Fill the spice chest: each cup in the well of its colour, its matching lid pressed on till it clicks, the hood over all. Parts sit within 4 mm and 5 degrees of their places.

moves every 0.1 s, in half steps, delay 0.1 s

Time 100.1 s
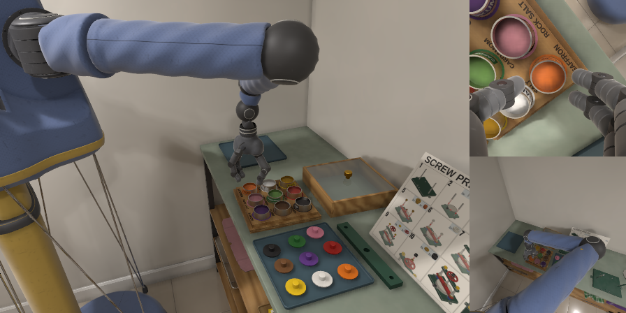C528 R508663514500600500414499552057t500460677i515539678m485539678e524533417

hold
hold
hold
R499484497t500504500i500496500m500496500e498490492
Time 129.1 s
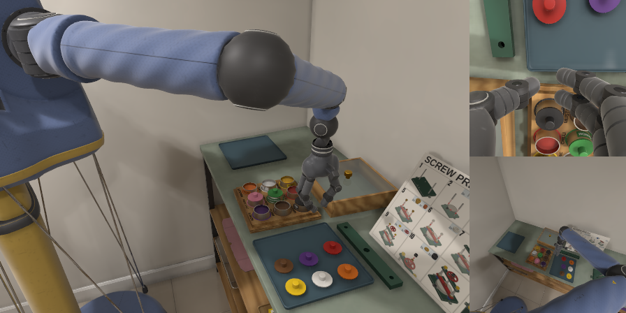C528 R561661461500600500403500477019t500479677i515520678m485520678e505532378

R523520413
R519526423
R515528441
R508524463
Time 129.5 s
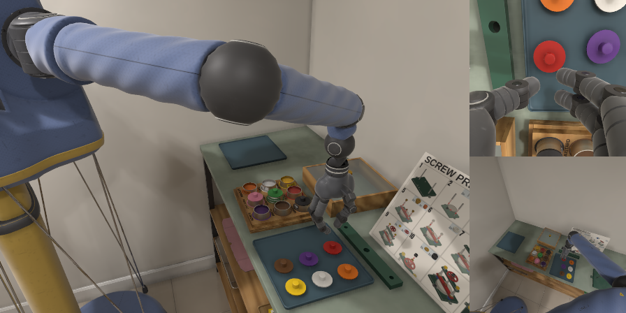C528 R566668444500600500403500477019t500479677i515520678m485520678e500534371

R503514483
R499504495
hold
hold
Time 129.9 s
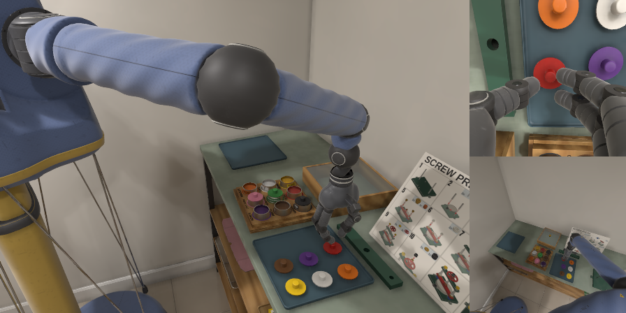C528 R567670441500600500403500477019t500479677i515520678m485520678e500535371

hold
hold
R497506501
R497516501e508500510
R497524501e511500513
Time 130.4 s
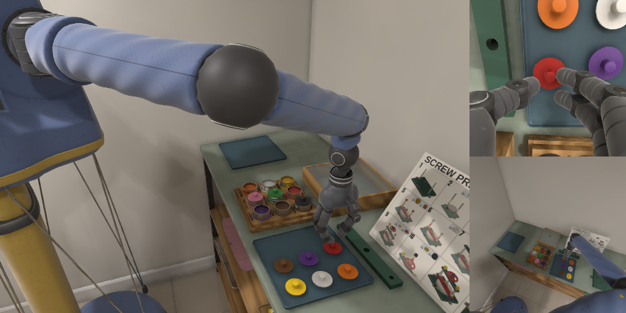C528 R567672441500600500403500477019t500479677i515520678m485520678e501535372

R499526502
R497524501
R496516500
R497506498
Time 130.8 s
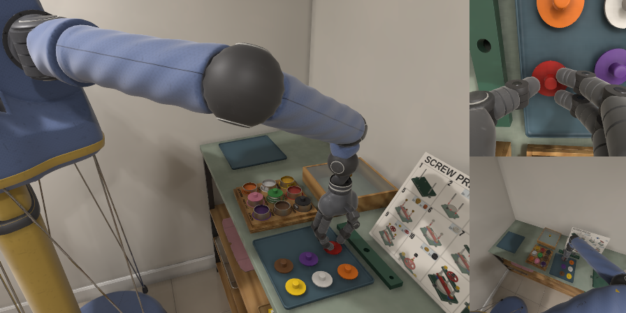C528 R567678441500600500403500477019t500479677i515520678m485520678e502536374

hold
hold
Rt500499500
Rt500504500i500496500m500496500
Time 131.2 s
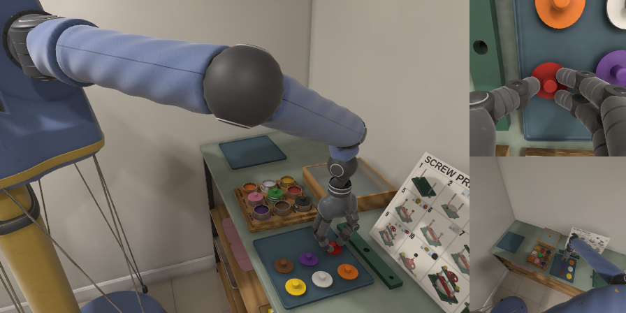C528 R567678441500600500403500477019t500479676i515520678m485520678e502536373

Rt500505500i500495500m500495500
Ri500495500m500495500
Rt500505500i500494500m500494500
Rt500505500i500495500m500495500
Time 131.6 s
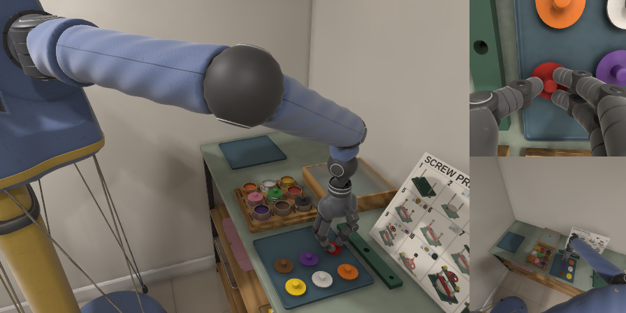C528 R567678441500600500403500477009t500483677i515515678m485515678e502536374

Rt500499500i500499500m500494500
Rm500494499
Rt500503499i500497499m500498499
Rt500508498i500495499m500498499
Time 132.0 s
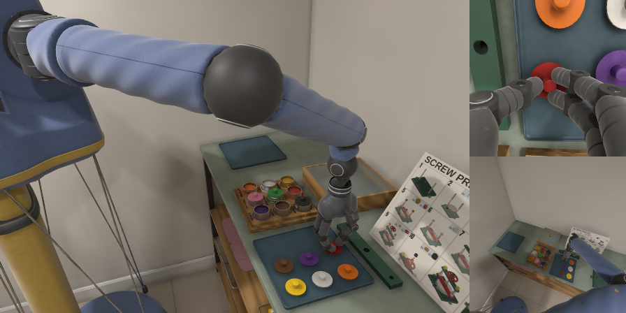C528 R567678441500600500403500477007t500483677i515513679m485511679e502536373

Rt500511497i500493498m500496498
R497496501i500493497m500495497
R496484502i500492497m500494497
R495470504
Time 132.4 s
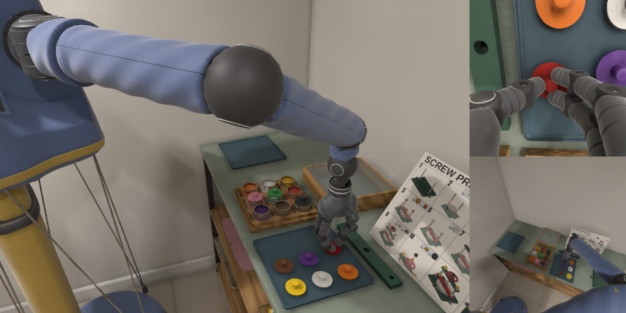C528 R567677441500600500403500477004t500486677i515513679m485511678e502535373

R494448513m500495498
R490432524
R481432550
R478442575
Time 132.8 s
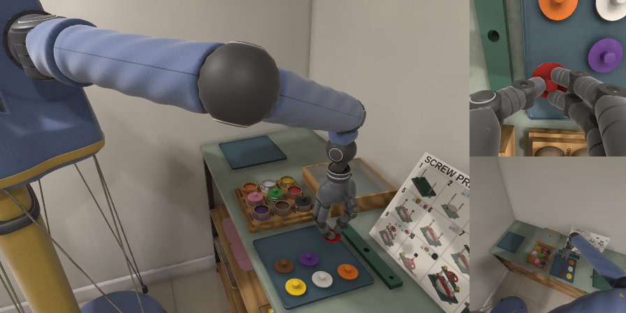C528 R565665447501600500403501477004t500486677i515513679m485511678e501533372

R475458588
R474470592e536488548
R472478595e538488556
R471480597e539492559
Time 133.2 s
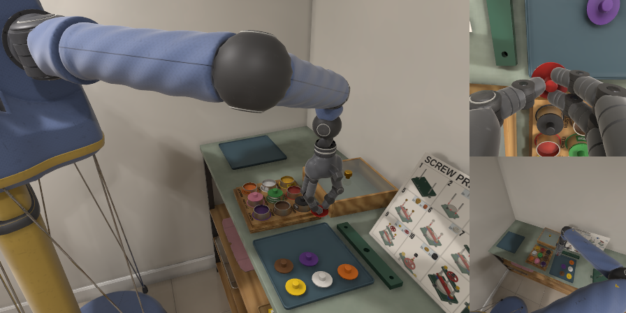C528 R559658467501600500403500477004t500486677i515513679m485511678e508531381

R468486595e540498557
R469486596e537500562
R471490597e539498566
R472494595e538500568
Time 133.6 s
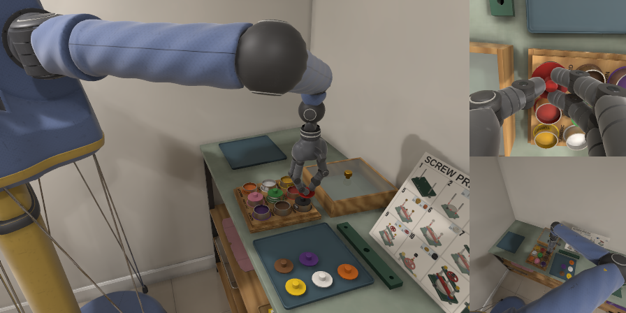C528 R553656488500600500403500477004t500486677i515513679m485511678e516530396

R473504587e532506566
R477514573e527512559
R484518549e518510544
R490516529
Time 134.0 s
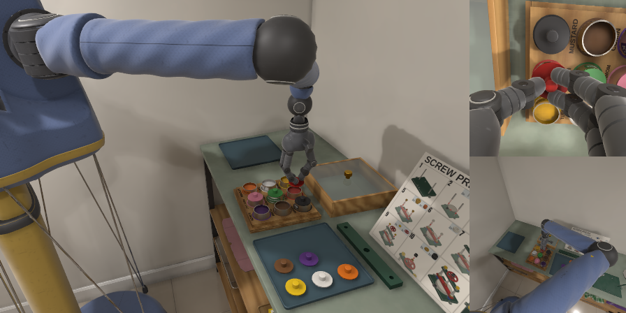C528 R548659504500600499403500477004t500486677i515513679m485511678e521531409

R493508512
hold
hold
hold
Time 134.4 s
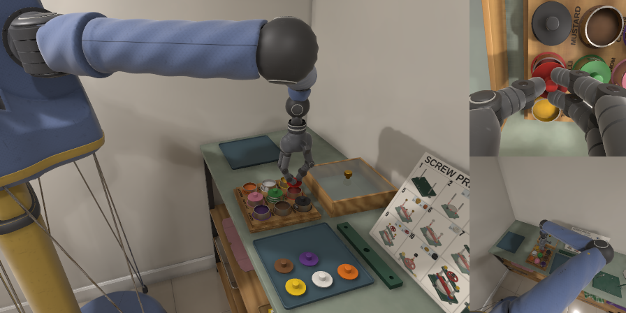C528 R548660506500600500403500477004t500486677i515513679m485511678e522531410

R499506502
R500518500
R500524500
R499524502
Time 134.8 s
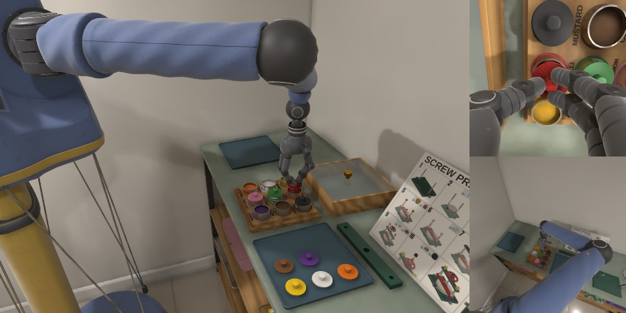C528 R548664506500600500403500477004t500486677i515513679m485511678e522533411

R497520501
R497514498
R497510501
R497510501
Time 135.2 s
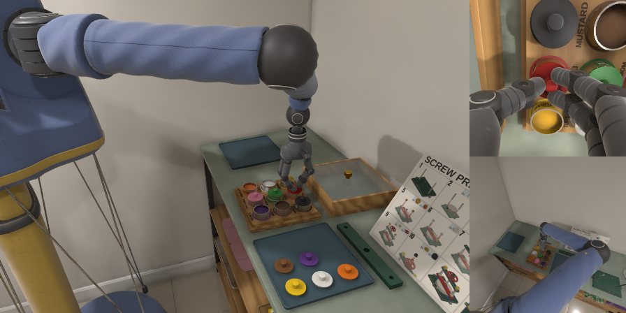C528 R548668506500600500403500477004t500486677i515513679m485511678e523535412

R497514501
R497518501
hold
hold
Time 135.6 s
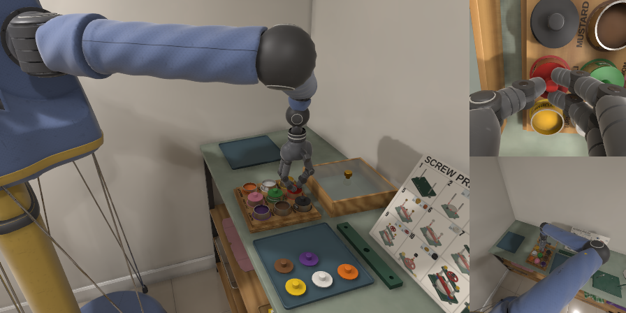C528 R548668506501600500403500477004t500486676i515514678m485511678e523535412

R496506500
R496498500
R496496500
hold
hold
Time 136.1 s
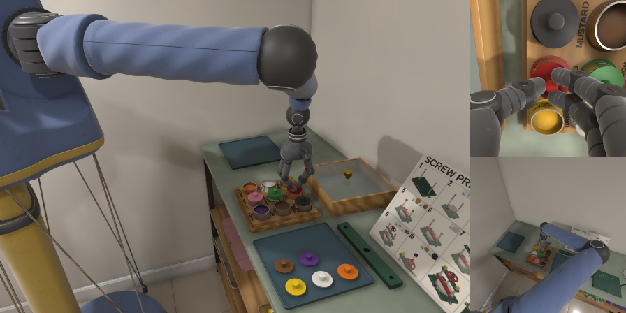C528 R548668506500600500403500477004t500486677i515513678m485511678e522535412

Rt500504499i500496499m500497499
Rt500501500i500501500m500500501
Rt500499500i500502500m500502500
Rt500497500i500503500m500503500
Rt500496500i500504500m500504500
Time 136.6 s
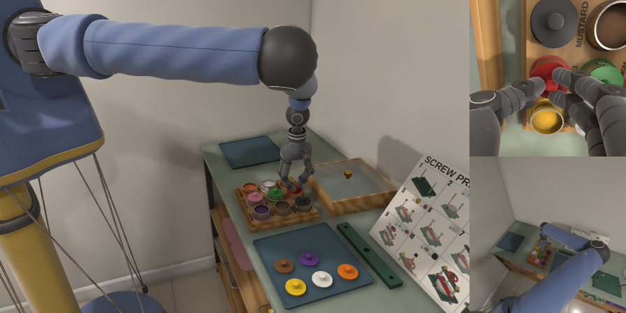C528 R548668506500600500403500477007t500485677i515515679m485513678e522535412

Rt500493500i500506500m500508500
Rt500493500i500506500m500508500
Rt500494500i500503500m500505500
Rm500501500
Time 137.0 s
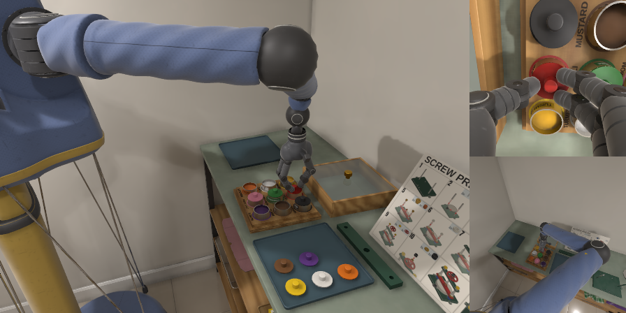C528 R548668506500600500403500477021t500477677i515521678m485521678e522535412

Rt500501500
hold
R497496501
R497488501
R497476501
R497462489
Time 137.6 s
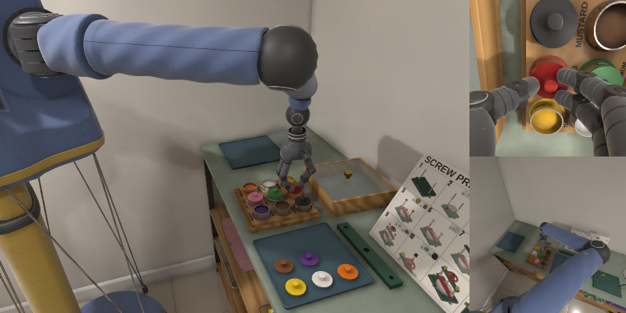C528 R548667506500600500403500477020t500478677i515521678m485520678e522534411

R496450467e485476460
R494456440
R494478414
R494498398
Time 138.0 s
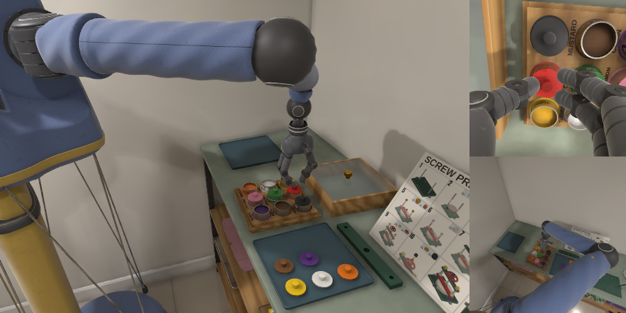C528 R548658496500600500403500477020t500478677i515521678m485520678e517531398

R495506394
R495508396
R494508398
R493506397
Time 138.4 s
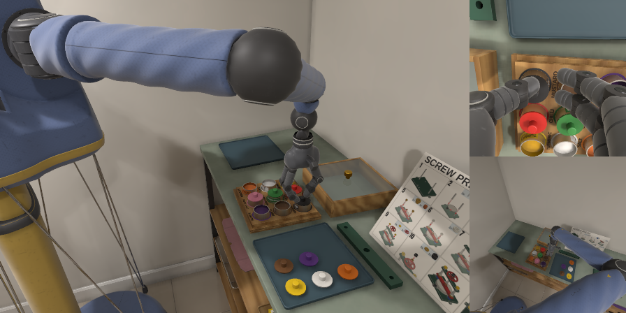C528 R548660473500600500403500477020t500478677i515521678m485520678e506533379

R494506395
R494510395
R494512395500500500500
R495516401
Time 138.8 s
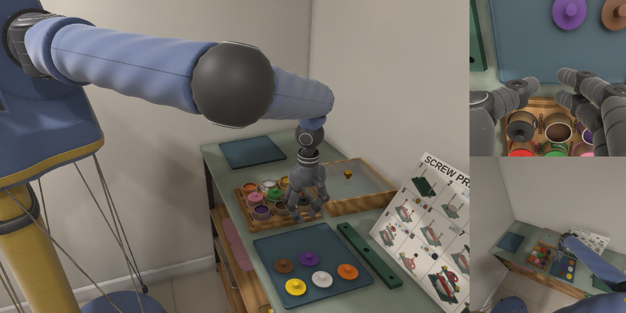C528 R547663450500600500403500477020t500478677i515521678m485520678e494534363

R497522414
R495526436
R496524460
R498516480
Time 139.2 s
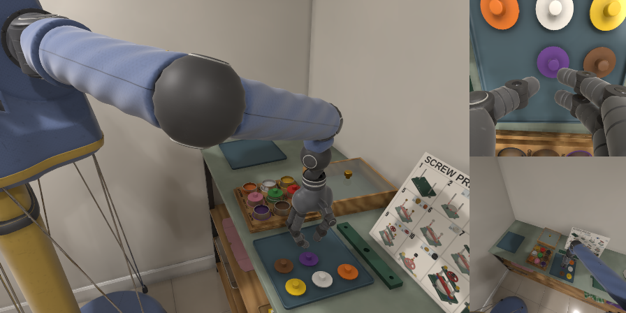C528 R547669433500600500403500477020t500478677i515521678m485520678e487535356

hold
R496498500
hold
hold
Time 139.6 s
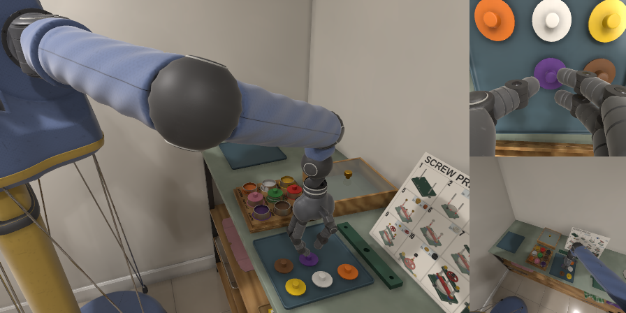C528 R547670431500600500403500477020t500478677i515521678m485520678e486535356

R496506500
R495516501
R495524501
R497528501
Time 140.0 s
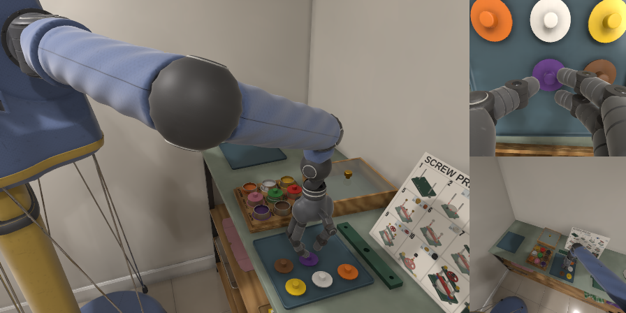C528 R547673431500600500403500477020t500478677i515521678m485520678e487535357

R497524501
R497514501
hold
R497498501
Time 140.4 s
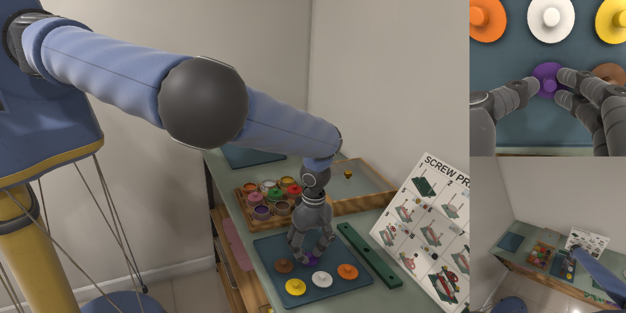C528 R547678431500600500403500477020t500478677i515520678m485520678e489536358

R497498501
hold
Rt500505500i500495500m500496500
Ri500494500m500495500
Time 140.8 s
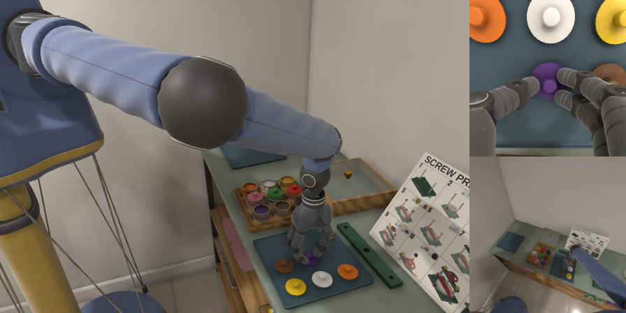C528 R547678431500600500403500477019t500479677i515520678m485519678e489536358

Rt500500499m500495500
Ri500494500m500495500
Ri500499500m500495500
Rt500499500i500501500m500495500
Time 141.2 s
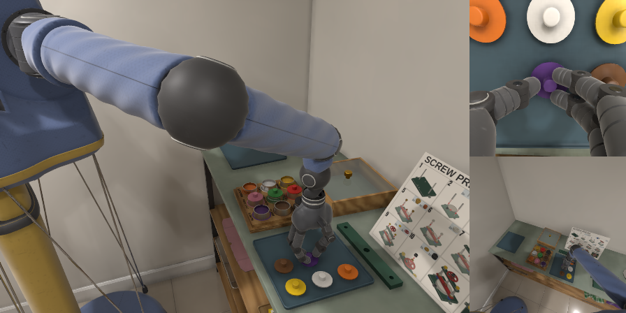C528 R547678431500600500403500477012t500479676i515514678m485513678e489536358

Rm500495500
Ri500499499m500499499
Rt500503499i500496499m500498499
Rt500506498i500494498m500497498
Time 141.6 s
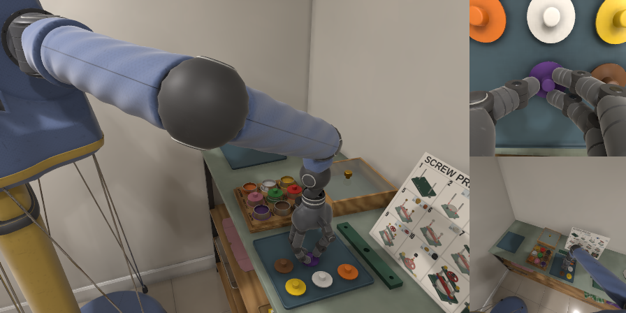C528 R547678431500600500403500477010t500479676i515514678m485509678e489536358

R497494501
R497482501t500503499
R496468502m500499500
R489446510
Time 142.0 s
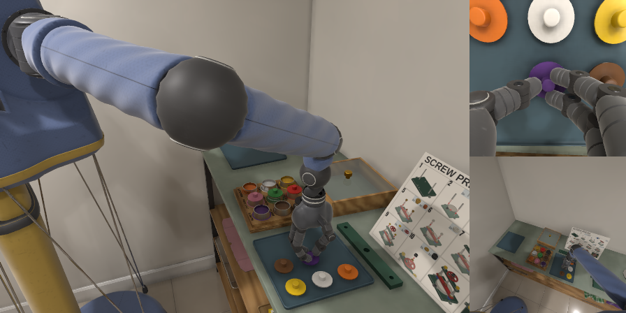C528 R547675431500600500403500477007t500481675i515512677m485508677e487535357

R482430522t500503499i500496499
R471428543m500498499
R459440564t500504499i500495499
R451454580t500505498i500495498
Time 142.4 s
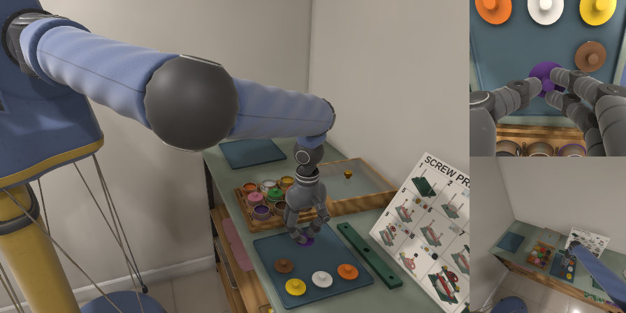C528 R541661440501600500403501477006t500481675i515512678m485507677e486534356

R447468587e533496530
R445478586i500494498m500498499e540492538
R444484588e544492543
R444488588t500505499e545496549
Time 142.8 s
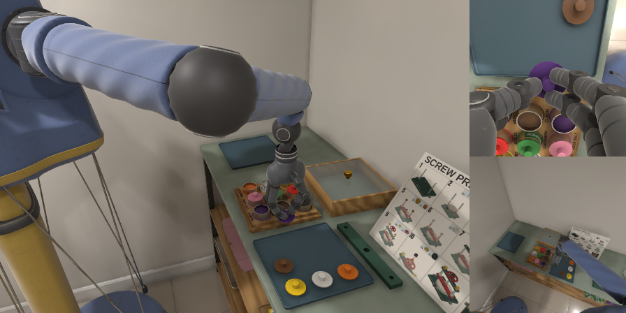C528 R529656459501600500403501477005t500482675i515512678m485507676e494533364

R443492585m500498500e548496552
R448502578
R456512569
R469518547
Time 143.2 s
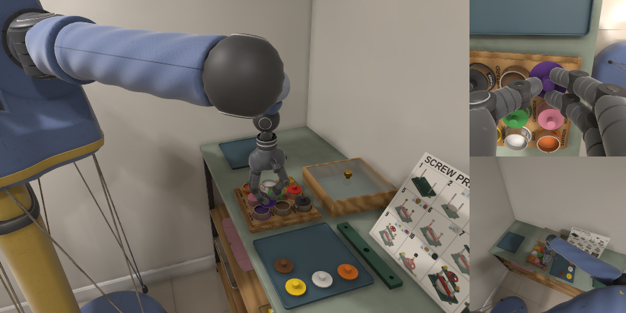C528 R518657476501600500403500477005t500482676i515512678m485507677e505532377

R482518526
R489508510
R495500501t500506498i500493497m500497499
hold
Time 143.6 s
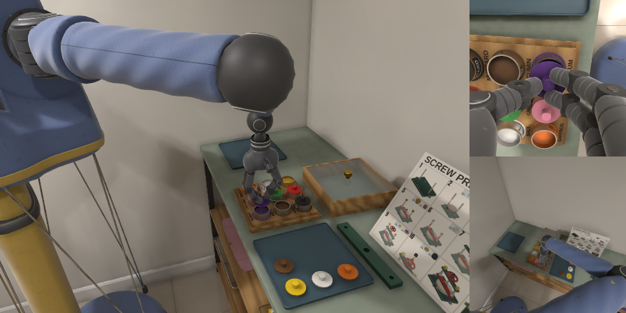C528 R516660479500600500403500477005t500482676i515512678m485507677e507533380

hold
R496508502
R495520504
R496526502
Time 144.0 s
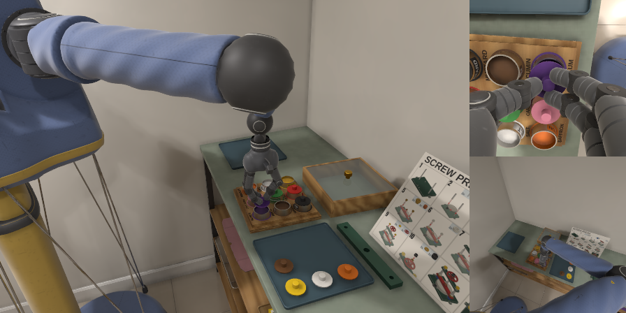C528 R516663479500600500403500477005t500482676i515511678m485506677e508534381

R496528502
R495522501
R496514500
R498510499
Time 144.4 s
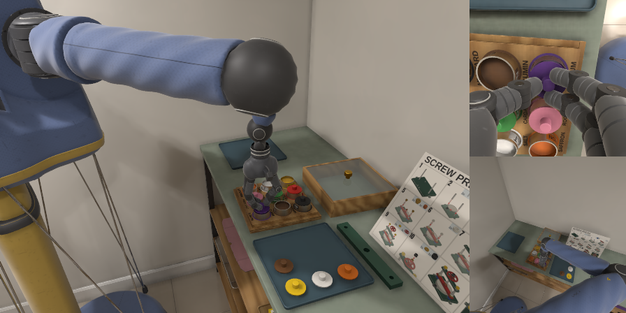C528 R516668480500600500403500477005t500482676i515511678m485506677e508536383

R498510499
R497514501
R496518500
hold
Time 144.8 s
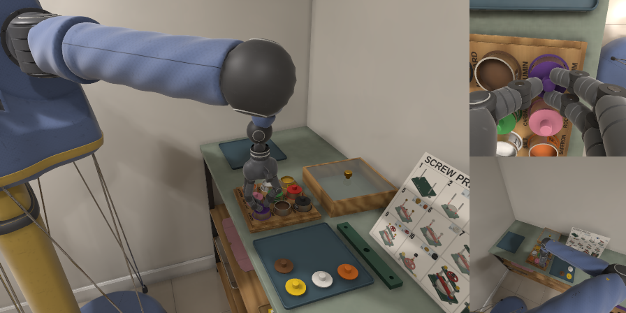C528 R516669480501600500403501477004t500483675i515512677m485506677e509536383

R497514498
R497506498e500496500
R497498498
R496496500
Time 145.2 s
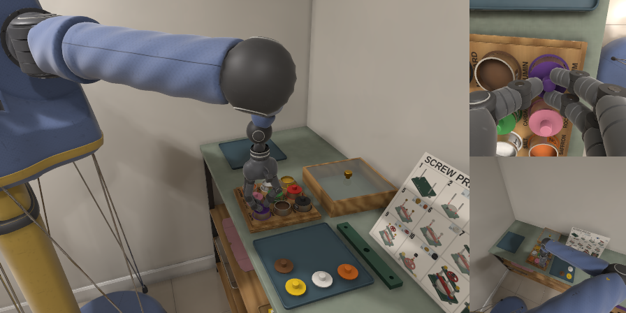C528 R516669480500600500403500477004t500483675i515512677m485506677e509535383

R496496500
hold
hold
Rt500503499i500496499m500499499
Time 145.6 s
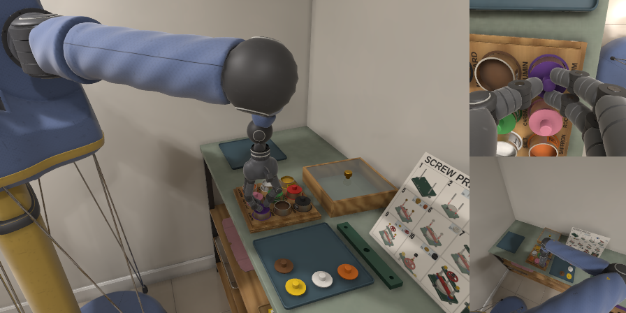C528 R516668480500600500403500477004t500482676i515512677m485506677e509535383

Rt500501500i500499500m500499500
Rt500499500i500501500m500501500
Rt500498500i500502500m500502500
Rt500497500i500503500m500504500
Rt500496500i500504500m500504500
Rm500504500
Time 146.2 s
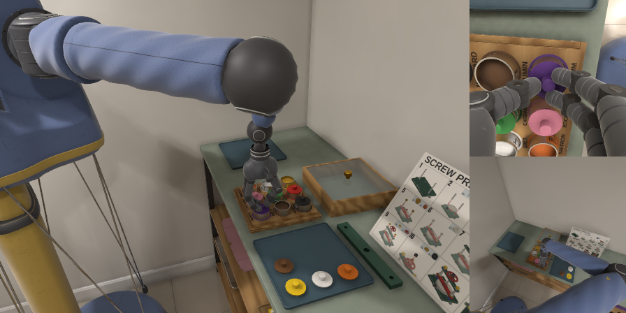C528 R516668480500600500403500477011t500479676i515515678m485509677e509535383

hold
Rm500501500
hold
R497494501
R497482501
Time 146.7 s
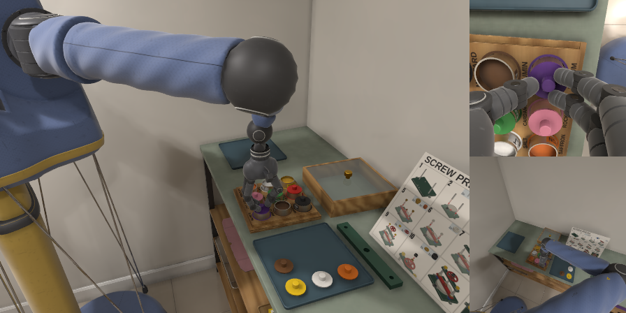C528 R516668480500600500403500477015t500477676i515517678m485511677e509535383

R498466496t500501500i500502500m500507501
R503454476t500502500i500503500m500508501
R508452449t500501501
R514472419
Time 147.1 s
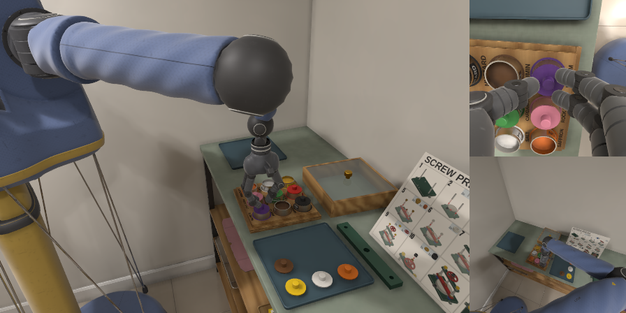C528 R517660474500600500403500477018t500479676i515519678m485518678e503533375

R518496401m500502500
R521510393
R521512393
R520514395
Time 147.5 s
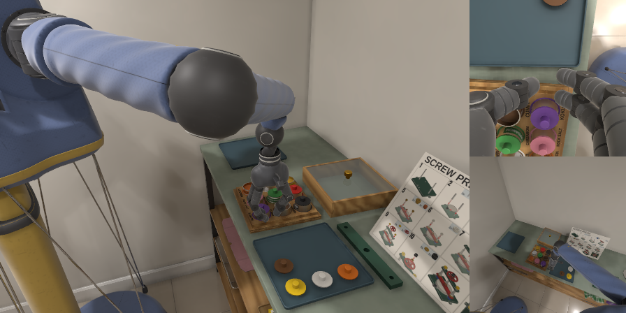C528 R522661451500600501403500477019t500478677i515520678m485520678e488534357

R519516397
R519524404
R515528418e454506467
R509528442e474508482
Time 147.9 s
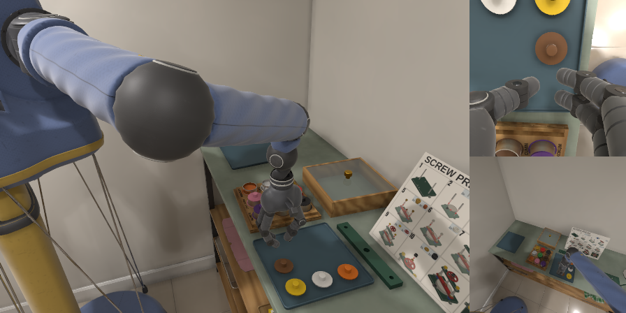C528 R527667430499600500403500477019t500478677i515520678m485520678e476535347

R505524468
R502512489
hold
R497496501
